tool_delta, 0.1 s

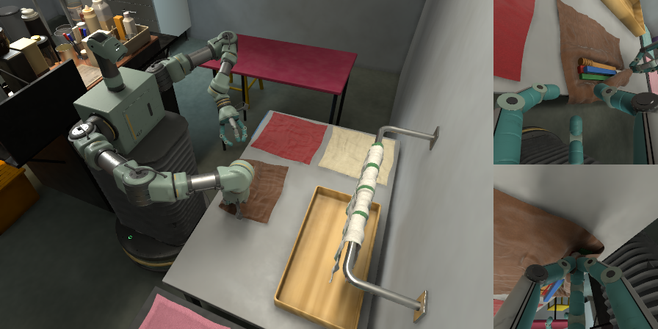R -89 931 699, -15 93 34, -91 -27 32, 0, tips 0 -8 148, 5 5 149, -5 5 148. L -80 918 997, 31 61 -73, 15 -79 -60, 49, tips 0 34 146, 27 -16 146, -28 -16 146. Base. Camera 1769, -3 73 68, 100 4 0

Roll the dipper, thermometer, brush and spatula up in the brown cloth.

R500500500500500500511t500518490i480486485m518488487 L491479500485495513495t500498500i499501500m502501500 B500500500
